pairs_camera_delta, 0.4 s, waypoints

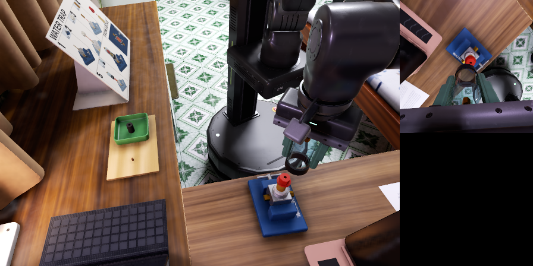R 182 39 463, 7 65 75, -83 -38 41, 40. Camera 1335, -6 -66 -75

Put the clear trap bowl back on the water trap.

position x=-15 y=+8 z=+5 rotation rx=-1.1 ry=-9.2 rz=-10.0 grip=-10
